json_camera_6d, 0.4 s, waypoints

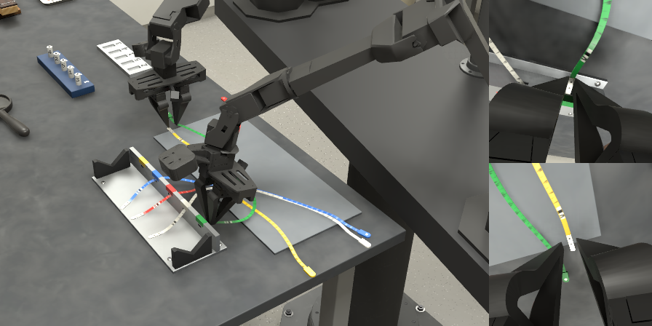R -147 -86 1519, 0 80 60, -85 31 -43, 16. L -56 92 1274, -21 86 46, 57 49 -66, 6. Camera 859, 1 -81 -59
{"right": {"position": [-0.147, -0.086, 1.519], "rotation": [0.530, 0.506, -0.680, -0.848, 0.313, -0.427], "gripper": 0.016}, "left": {"position": [-0.056, 0.092, 1.274], "rotation": [0.797, -0.123, 0.592, 0.567, 0.490, -0.662], "gripper": 0.006}}

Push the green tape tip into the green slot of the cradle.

{"right": {"position": [-0.147, -0.086, 1.518], "rotation": [0.539, 0.500, -0.678, -0.843, 0.312, -0.439], "gripper": 0.016}, "left": {"position": [-0.060, 0.091, 1.271], "rotation": [0.797, -0.121, 0.592, 0.566, 0.493, -0.661], "gripper": 0.005}}
